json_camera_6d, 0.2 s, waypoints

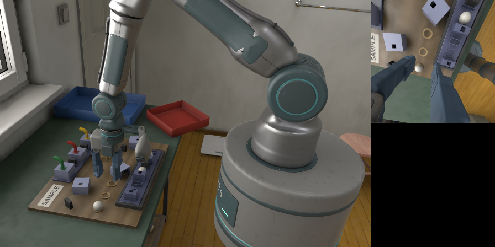R -219 159 1040, -5 87 49, 98 13 -12, 40. Base. Camera 777, 7 -87 -49
{"arm": {"position": [-0.219, 0.159, 1.040], "rotation": [0.172, -0.478, 0.862, 0.984, 0.130, -0.124], "gripper": 0.040}, "base": [0.000, 0.000, 0.000]}

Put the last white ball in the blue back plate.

{"arm": {"position": [-0.249, 0.215, 1.026], "rotation": [0.177, -0.470, 0.865, 0.982, 0.143, -0.123], "gripper": 0.040}, "base": [0.000, 0.000, 0.000]}
